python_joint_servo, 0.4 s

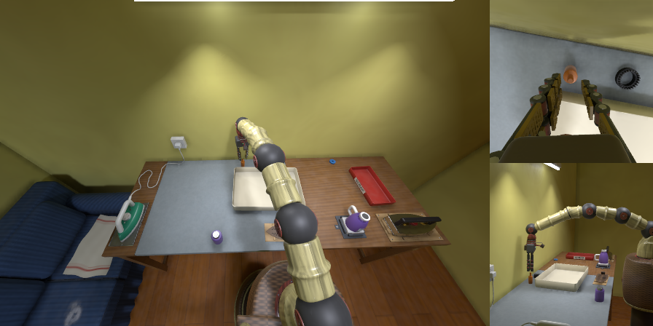R joints -17 64 8 42 0 63 1, 830 251 118, 3 0 -100, 29 -96 1, 33. Torso joints 280. Base. Camera 59 199 967, 64 3 -77, 5 -100 0
arm.servo_j([-0.305, 1.123, 0.148, 0.724, -0.007, 1.108, 0.009])
arm.gripper.move(0.033)
torso.move(0.280)
base.move(0.000, 0.000, 0.000)

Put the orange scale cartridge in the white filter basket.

arm.servo_j([-0.306, 1.166, 0.155, 0.704, -0.007, 1.076, 0.010])
